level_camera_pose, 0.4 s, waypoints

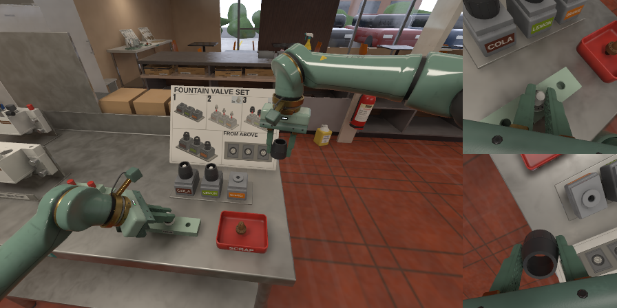R 131 300 426, 1 100 1, -94 1 33, 42. L -170 430 310, 56 70 43, 62 -2 -78, 13. Base. Head -7 36. Camera 485, 0 59 80, 100 0 0
R533575357501600501406501533042 L458607327556570543562498422013 B500500500 E500500

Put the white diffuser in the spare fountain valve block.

R533575357501600500406501533032 L469597332558571541560498420000
